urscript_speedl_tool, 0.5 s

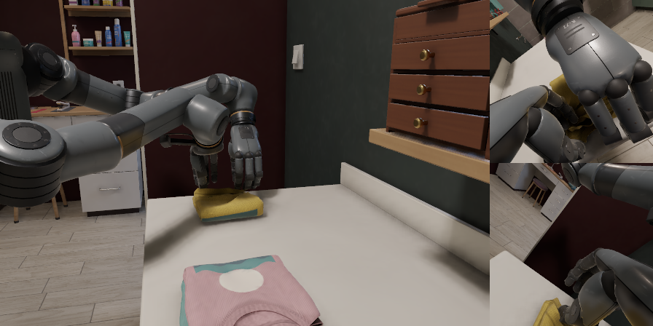R -105 272 903, 2 99 17, -17 -16 97, 31, tips 17 23 123, 26 71 125, 6 71 125, -15 71 121. L -18 271 919, -8 99 10, -27 -12 96, 31, tips 17 -23 123, 26 -70 125, 6 -71 124, -15 -71 121. Base. Camera 310, 0 24 97, 100 1 0

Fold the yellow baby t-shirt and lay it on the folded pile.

speedl(in_tool([-0.001, 0.029, -0.062, 0.09, 0.00, 0.00]), a=5) # right
rq_move(172) # right
set_thumb([0.000, 0.000, 0.000]) # right
set_index([0.000, 0.000, 0.000]) # right
set_middle([0.000, 0.000, 0.000]) # right
set_ring([0.000, 0.000, 0.000]) # right
speedl(in_tool([0.004, 0.027, -0.062, 0.10, 0.00, -0.01]), a=5) # left
rq_move(173) # left
set_thumb([0.000, 0.000, 0.000]) # left
set_index([0.000, 0.000, 0.000]) # left
set_middle([0.000, 0.000, 0.000]) # left
set_ring([0.000, 0.000, 0.000]) # left
set_base([0.000, 0.000, 0.000])
